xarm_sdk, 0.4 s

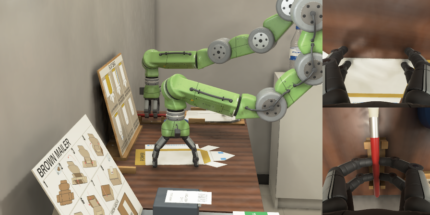R 633 -350 22, 0 0 -100, 0 100 0, 8, tips 18 -13 129, 18 11 130, -18 12 130, -18 -12 130. L 490 179 14, 0 -1 -100, 99 14 0, 120, tips 19 68 147, 18 -68 147, -18 -68 146, -18 68 147. Base. Camera 359 1881 617, 10 -97 -24, -99 -10 0
right.set_servo_cartesian([632.6, -350.2, 22.1, 179.9, -0.1, -179.8])
right.set_gripper_position(55)
right.move_thumb(18.4, -12.8, 129.1)
right.move_index(18.4, 11.3, 129.7)
right.move_middle(-18.4, 11.7, 130.1)
right.move_ring(-18.4, -12.3, 130.1)
left.set_servo_cartesian([490.3, 179.5, 14.3, -180.0, 0.4, 97.8])
left.set_gripper_position(812)
left.move_thumb(18.7, 68.0, 146.8)
left.move_index(18.4, -68.5, 146.6)
left.move_middle(-18.4, -67.7, 146.4)
left.move_ring(-18.4, 68.2, 146.5)
base.move(0.0, 0.0, 0.0)

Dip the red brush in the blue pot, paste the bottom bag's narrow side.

right.set_servo_cartesian([632.9, -350.6, 21.3, 179.8, 0.0, -179.6])
right.set_gripper_position(79)
right.move_thumb(18.4, -15.4, 128.6)
right.move_index(18.4, 12.5, 129.9)
right.move_middle(-18.4, 14.1, 129.9)
right.move_ring(-18.4, -13.5, 130.2)
left.set_servo_cartesian([489.4, 179.7, 10.8, -179.8, 0.1, 98.0])
left.move_thumb(18.9, 68.3, 147.0)
left.move_index(18.4, -68.4, 146.6)
left.move_middle(-18.4, -64.7, 148.4)
left.move_ring(-18.4, 65.5, 147.2)
